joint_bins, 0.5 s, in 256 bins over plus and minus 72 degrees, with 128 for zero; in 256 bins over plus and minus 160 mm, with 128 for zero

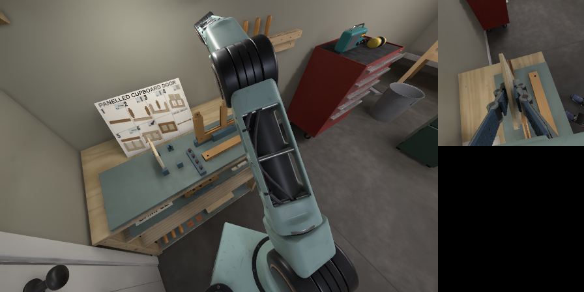R joints -42 46 -20 56 -15 70 75, 662 248 1123, 37 -33 -87, -67 -74 0, 14. Torso joints 395. Base. Camera -8 154 1524, 60 16 -79, 26 -97 0

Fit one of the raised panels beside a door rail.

126 134 127 141 127 112 135 2 128 128 128 128
